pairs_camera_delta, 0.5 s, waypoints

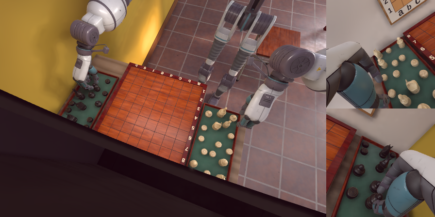R -364 -127 804, 2 38 92, -55 77 -31, 6, tips 21 39 153, 24 76 155, 9 54 93. L 317 37 625, 2 38 93, 35 -87 35, 15, tips 21 -33 153, 23 -84 154, 8 -54 93. Base. Camera 754, -1 -38 -93

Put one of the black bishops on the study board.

R: position x=+0 y=+0 z=+0 grip=-6 thumb thumb_x=+0 thumb_y=+4 thumb_z=+0 index index_x=+0 index_y=-7 index_z=+0 middle middle_x=+0 middle_y=+0 middle_z=-1 | L: position x=-26 y=+83 z=-9 rotation rx=+0.0 ry=-0.2 rz=-0.4 grip=-3 thumb thumb_x=+0 thumb_y=+0 thumb_z=+0 index index_x=+0 index_y=+0 index_z=+0 middle middle_x=+0 middle_y=+0 middle_z=+0 | base forward=+0 left=+0 turn_left=+0.0
